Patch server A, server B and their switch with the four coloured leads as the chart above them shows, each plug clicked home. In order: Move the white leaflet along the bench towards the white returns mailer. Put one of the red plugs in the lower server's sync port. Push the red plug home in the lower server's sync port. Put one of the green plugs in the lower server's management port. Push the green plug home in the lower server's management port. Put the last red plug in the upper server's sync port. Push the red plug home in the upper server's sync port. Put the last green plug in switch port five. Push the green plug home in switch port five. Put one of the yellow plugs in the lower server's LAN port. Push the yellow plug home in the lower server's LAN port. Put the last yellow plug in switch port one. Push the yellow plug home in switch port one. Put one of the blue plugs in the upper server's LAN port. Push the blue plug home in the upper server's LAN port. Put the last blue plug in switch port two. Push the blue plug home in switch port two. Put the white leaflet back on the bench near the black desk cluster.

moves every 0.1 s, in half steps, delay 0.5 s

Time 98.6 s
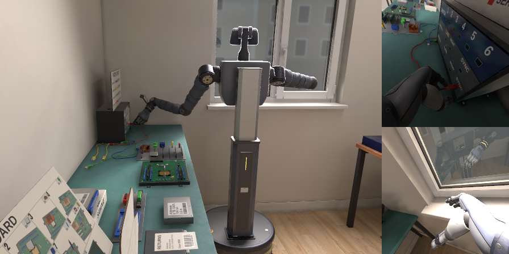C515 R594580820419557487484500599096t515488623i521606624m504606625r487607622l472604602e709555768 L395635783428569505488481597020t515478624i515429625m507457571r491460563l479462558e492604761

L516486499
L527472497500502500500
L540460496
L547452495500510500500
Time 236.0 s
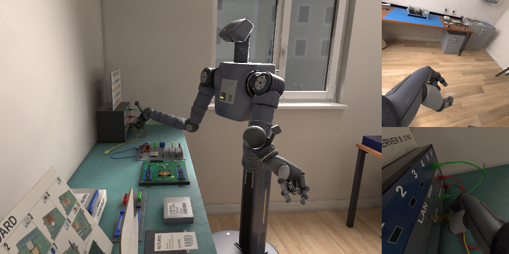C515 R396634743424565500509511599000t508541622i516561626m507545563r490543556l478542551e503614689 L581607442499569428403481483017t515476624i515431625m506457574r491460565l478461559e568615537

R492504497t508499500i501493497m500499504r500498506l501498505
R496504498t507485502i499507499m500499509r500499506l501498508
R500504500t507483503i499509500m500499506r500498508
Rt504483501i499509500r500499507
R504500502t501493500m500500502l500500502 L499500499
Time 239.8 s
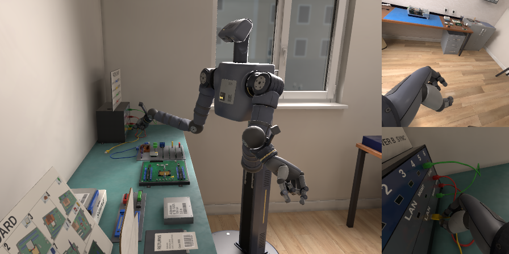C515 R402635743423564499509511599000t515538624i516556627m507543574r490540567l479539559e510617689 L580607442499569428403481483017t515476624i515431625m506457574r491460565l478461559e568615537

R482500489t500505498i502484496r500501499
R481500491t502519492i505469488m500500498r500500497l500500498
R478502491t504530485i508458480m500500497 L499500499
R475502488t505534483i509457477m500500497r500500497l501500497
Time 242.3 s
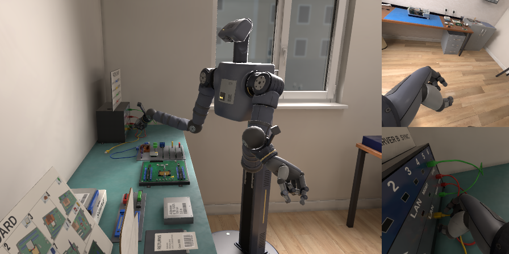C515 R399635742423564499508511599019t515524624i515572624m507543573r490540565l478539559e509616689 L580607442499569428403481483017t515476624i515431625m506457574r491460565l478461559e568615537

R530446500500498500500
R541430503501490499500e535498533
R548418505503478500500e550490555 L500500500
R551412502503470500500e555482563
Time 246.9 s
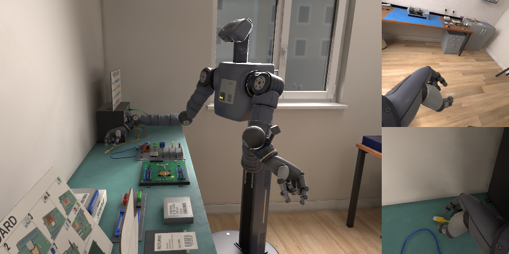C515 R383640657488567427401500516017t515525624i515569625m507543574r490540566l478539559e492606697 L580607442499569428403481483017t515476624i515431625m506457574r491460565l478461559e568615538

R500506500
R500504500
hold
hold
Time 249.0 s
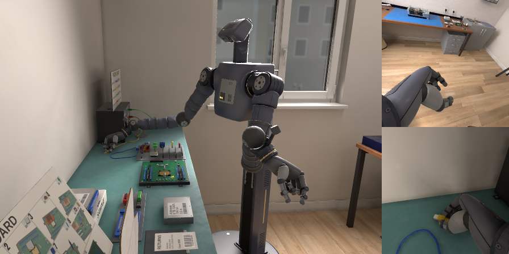C515 R381646655487567427401500517001t515535624i516559625m507543573r490541565l478539559e490607694 L580607442499569428403481483017t515476624i515431625m506457574r491460565l478461559e568615538

Rm500500497r500500497l500501498
hold
Rm500500497r499501497l500501498
hold
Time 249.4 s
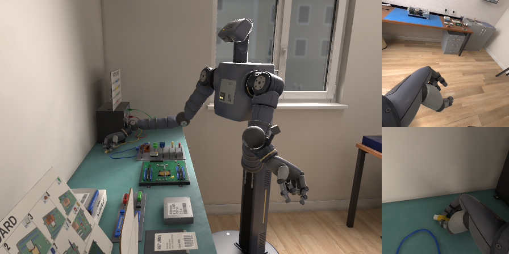C515 R381646655488567426401500516000t515536624i516558625m507543570r491540562l479539556e490606694 L580607442499569428403481483017t515476624i515431625m506457574r491460565l478461559e568615538

Rm500500497l500501498
hold
Rm500501498r500501499l500501498
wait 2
R500486500r500501499
R501468501
R504448502500502500500 L500500500
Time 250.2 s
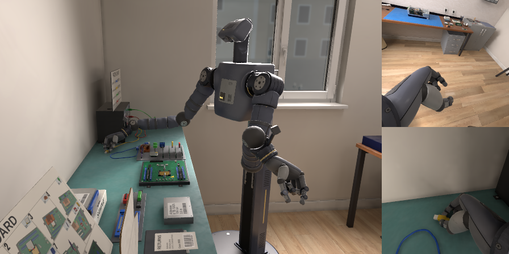C515 R381646655488567426401500516000t515536624i516558625m507544563r490541557l478542552e490606694 L580607442499569428403481483017t515476624i515431625m506457574r491460565l478461559e568615538

R511434506500506500500
R530428521500516500500
R550430533500526500500
R562436541500530500500
R567442544499534499500e578528505
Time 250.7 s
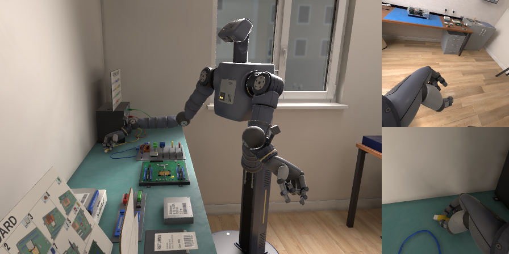C515 R381643655488567427401500516000t514536624i516558625m507545563r490542556l478542550e491606695 L580607442499569428403481483017t515476624i515431625m506457574r491460565l478461559e568615538

R569450548500536497500e578530491
R567454552501536499500
R564454555500534500500
R563454559499534499500
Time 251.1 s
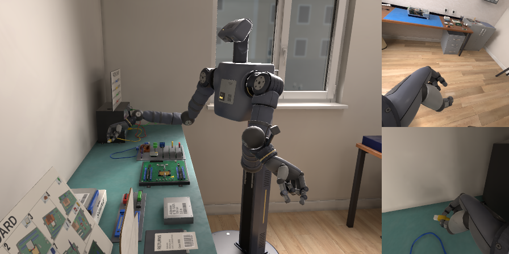C515 R387628659479567429404499527000t514536624i516558625m507545563r490543556l478542550e499607702 L580607442499569428403481483017t515476624i515431625m506457574r491460565l478461559e568615538

R558456563500534497500
R555458566500534497500
R549460569500536497500
R546462571501536499500
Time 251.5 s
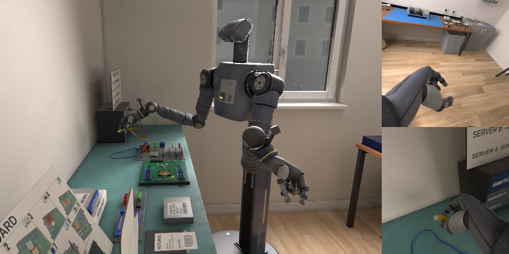C515 R403615672460568438416500554000t513536624i516558625m507545563r490543556l478542550e519613701 L580607442499569428403481483017t515476624i515431625m506457574r491460565l478461559e568615537

R542464575501534499500
R535466579499534499500e503498503
R522468583499536499500e488496508
R509472587500536497500
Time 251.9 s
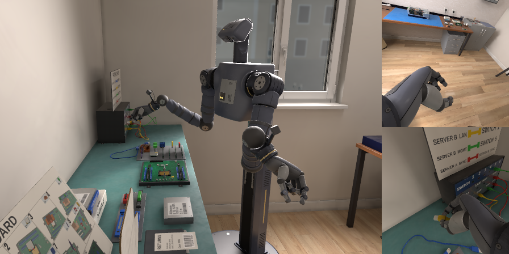C515 R414606684447568449431500572000t513536624i516558625m507545563r490543556l478542550e527615699 L580607442499569428403481483017t515476624i515431625m506457574r491460565l478461559e568615537

R489480586500534497500
R471492584500534497500
R453510573500536500500e445492502
R441526557500534500500
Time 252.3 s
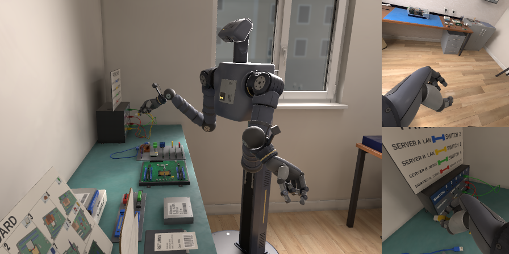C515 R424597703435568467455500589000t513536624i516558625m507545563r490543556l478542550e529615698 L580607442499569428403481483017t515476624i515431625m506457574r491460565l478461559e568615538

R442536531501524499500
R449542509501512499500
R458538498
R469530496500502500500
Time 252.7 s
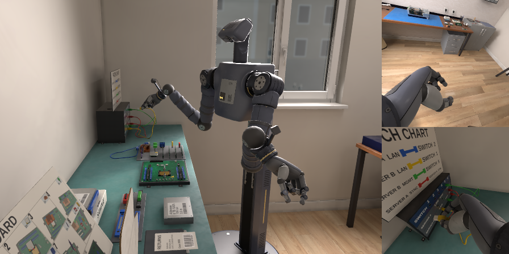C515 R422593720430569482477501597000t513536624i516558625m507545563r490543556l478542550e522614700 L580607442499569428403481483017t515476624i515431625m506457574r491460565l478461559e568615537

R479520498
R487514498
R493508498
R496504498
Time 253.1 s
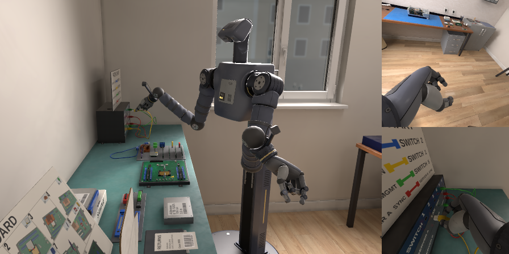C515 R409602729428570496495501600000t513536624i516558625m507545563r490543556l478542550e511614697 L580607442499569428403481483017t515476624i515431625m506457574r491460565l478461559e568615537

hold
R500500500
Re504498507
hold
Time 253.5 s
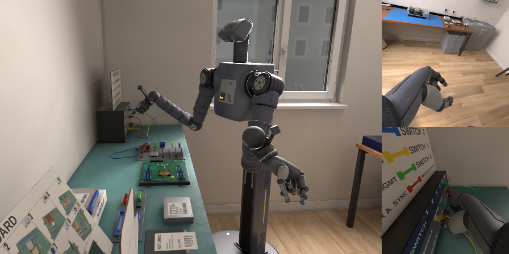C515 R404606729428570496496501600000t513536624i516558625m507545563r490543556l478542550e509614696 L580607442499569428403481483017t515476624i515431625m506457574r491460565l478461559e568615537

hold
hold
hold
hold
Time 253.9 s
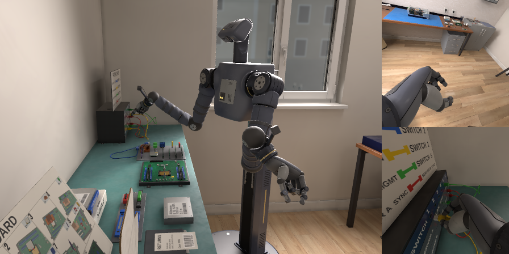C515 R404606729428570496496501600000t513536624i516558625m507545563r490543556l478542550e509614695 L580607442499569428403481483017t515476624i515431625m506457574r491460565l478461559e568615537

hold
R499500501497502500500
R499498501494506500500
R497498500494508500500
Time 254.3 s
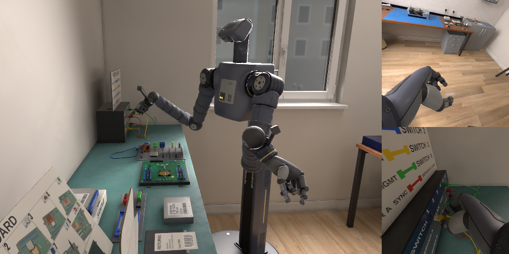C515 R404606729428570496496501600000t513536624i516558625m507545563r490543556l478542550e509613696 L580607442499569428403481483017t515476624i515431625m506457574r491460565l478461559e568615538

R496500498494506500500
R496500501493506501500
R496498501493506501500
R494500500
R490500498500502500500
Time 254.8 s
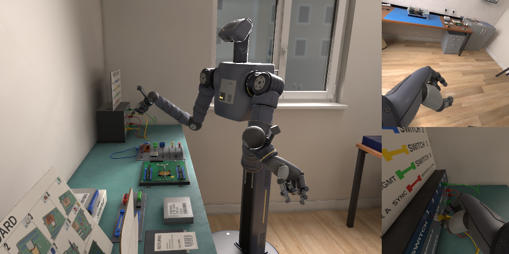C515 R404606729428570496498503600000t513536624i516558625m507545563r490543556l478542550e508613696 L580607442499569428403481483017t515476624i515431625m506457574r491460565l478461559e568615538

R490498498
R492498500
R492500500
R493500498
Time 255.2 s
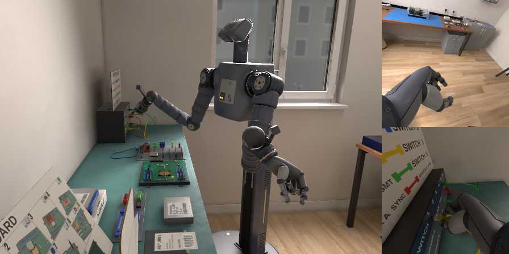C515 R403606729428569496503508600000t513536624i516558625m507545563r490543556l478542550e505613694 L580607442499569428403481483017t515476624i515431625m506457574r491460565l478461559e568615538

R494500500
R494500500
hold
R496502498
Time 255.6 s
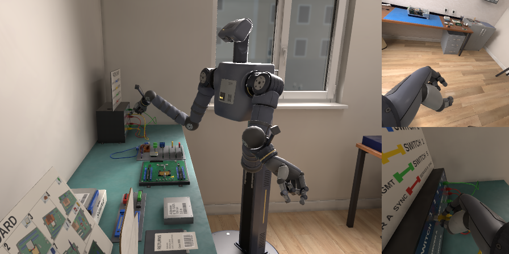C515 R401606729428569497503508600000t513536624i516558625m507545563r490543556l478542550e503613694 L580607442499569428403481483017t515476624i515431625m506457574r491460565l478461559e568615538

hold
hold
R493500498
R489500497
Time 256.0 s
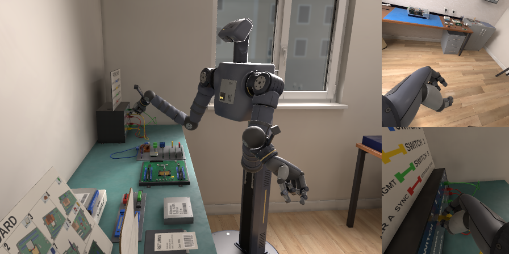C515 R400606729428569497503508600000t512537624i516558625m507545563r490543556l478542550e502612693 L580607442499569428403481483017t515476624i515431625m506457574r491460565l478461559e568615538

R487502495
R486502494
R483502494
R482502492
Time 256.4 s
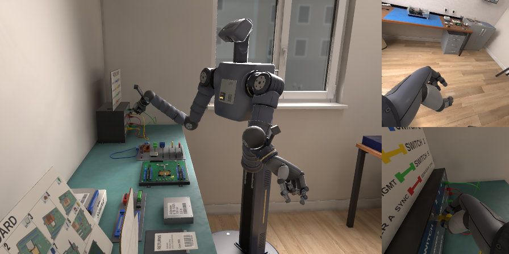C515 R400606729428569497503508600000t512537624i516558625m507545563r490543556l478542550e502612693 L580607442499569428403481483017t515476624i515431625m506457574r491460565l478461559e568615538

R483502494
R482502492
R479504492
R476504492
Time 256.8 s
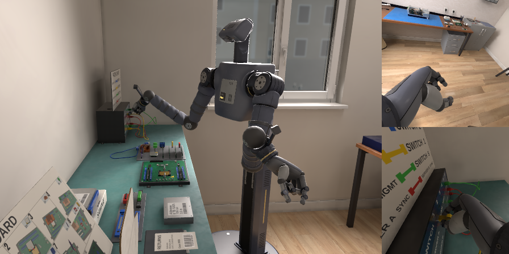C515 R399605729428569497504508600000t511537623i516559626m507545563r490543556l478542550e501612693 L581607442499569428403481483017t515476624i515431625m506457574r491460565l478461559e568615538

hold
R481504491 L494500500
R481506491 L494500500
R480506493
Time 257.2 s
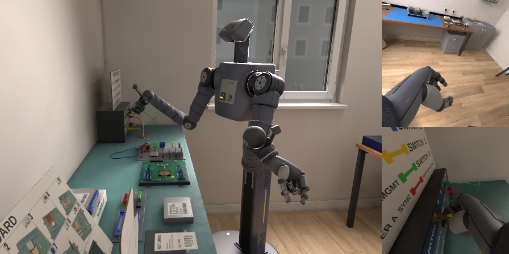C515 R398605728428569497504508600000t510538623i516559626m507545563r490543556l478542550e500611693 L581607442499569428403480483017t515476624i515431625m506457574r491460565l478461559e568615538

R483506494t511530486
R487506495t509520492i504475489m500500502r500499502l500499501
R492506497t508501499i501494497m500499504r500498506l501499503
R496506498t507487501i499508499m499499509l501498508
